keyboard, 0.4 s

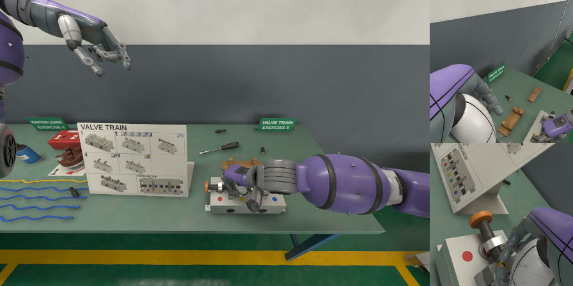R 60 463 262, -3 100 3, -65 -4 75, 0, tips 18 35 106, 19 56 108, 7 45 63, -10 43 56. L -224 87 345, 49 77 -40, -64 0 -77, 25, tips 15 -19 125, 15 -75 125, 6 -43 74, -10 -40 66. Base. Head 0 42. Camera 575, 0 67 74, 100 0 0

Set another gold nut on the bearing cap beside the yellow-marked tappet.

R> d2 s1 e41 L> x1
